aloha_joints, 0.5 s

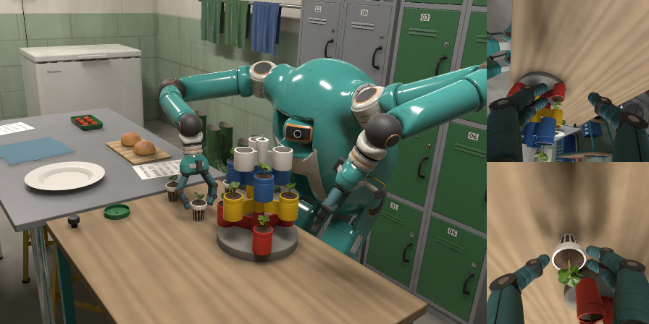R joints 87 60 -71 117 80 -70 -97, 437 -89 59, 3 24 -97, -99 12 0, 55, tips 0 -37 145, 12 35 146, -12 36 146. L joints 80 124 -69 124 -51 53 35, 379 365 201, 18 -40 -90, 91 42 0, 61, tips 0 40 146, 12 -39 147, -12 -39 147. Torso joints 408. Base. Camera 1118 1011 675, -57 -74 -35, -80 60 3
[1.395, 2.163, -1.201, 2.165, -0.884, 0.931, 0.610, 0.49, 0.000, 0.040, 0.146, 0.012, -0.039, 0.147, -0.012, -0.039, 0.147, 1.520, 1.039, -1.236, 2.034, 1.389, -1.223, -1.694, 0.44, 0.000, -0.037, 0.145, 0.012, 0.035, 0.146, -0.012, 0.036, 0.146, 0.408, 0.000, 0.000, 0.000]

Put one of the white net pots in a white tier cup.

[1.395, 2.163, -1.201, 2.165, -0.884, 0.931, 0.610, 0.49, 0.000, 0.041, 0.146, 0.012, -0.039, 0.147, -0.012, -0.040, 0.147, 1.521, 1.039, -1.236, 2.035, 1.389, -1.223, -1.694, 0.25, 0.000, -0.031, 0.146, 0.012, 0.029, 0.146, -0.012, 0.029, 0.147, 0.408, 0.000, 0.000, 0.000]
